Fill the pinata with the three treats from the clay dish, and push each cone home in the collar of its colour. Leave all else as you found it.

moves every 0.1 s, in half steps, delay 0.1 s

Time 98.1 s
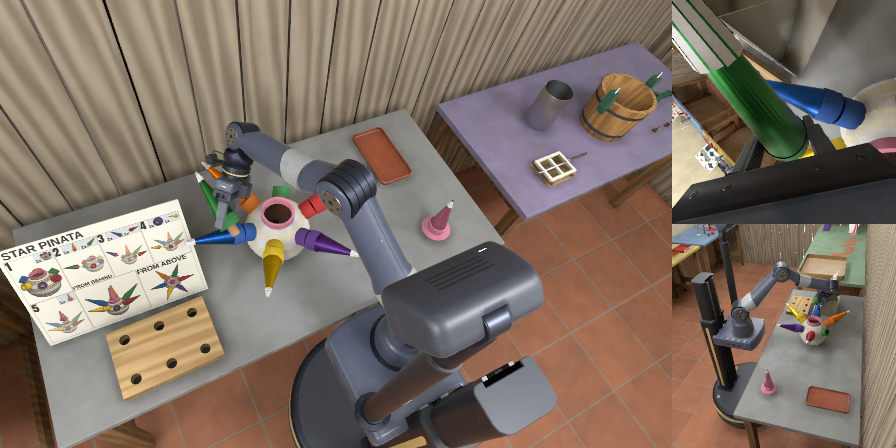C559 R460761406481579442539560569054e528687384

R549514620507544472500
R551516620507544474500
R551520620507544474500
R551522619508544475500
R556526619511546474500
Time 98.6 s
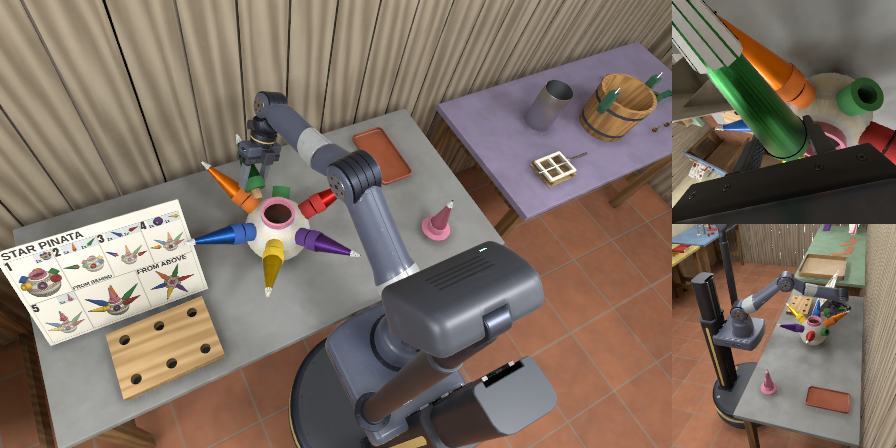C559 R475766440481587455578541547054e533697398

R559530613513548475500
R562538611515550476500
R562544599514550478500
R551548553512542481500
R536548505507528486500
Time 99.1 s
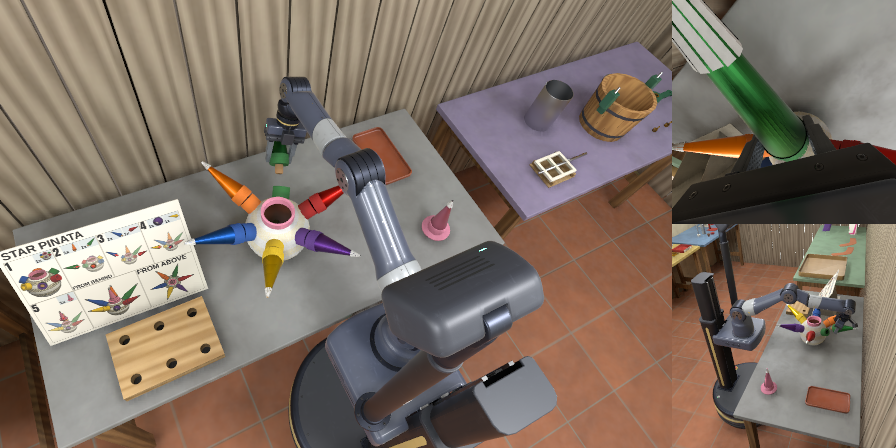C559 R491777466484595473598519510054e539706407

R518534478504514493500
R505522473
R500508482
R499502493
hold
